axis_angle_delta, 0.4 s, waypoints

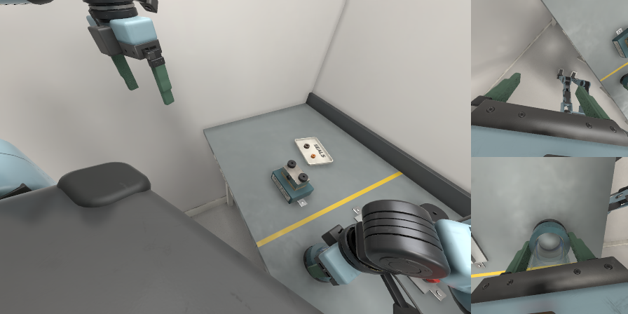R 346 -105 862, 0 0 -100, -86 51 0, 71. L 368 381 1127, 0 0 -100, 0 -100 0, 110. Base. Camera 186 42 1290, 56 35 -75, 53 -85 0

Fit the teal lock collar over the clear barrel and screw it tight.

right position: 0.0 0.0 -0.3; rotation: 0.00 0.00 -1.00 48.6; gripper: 5.9
left position: 0.1 0.0 0.0
base: 0.0 0.0 0.0
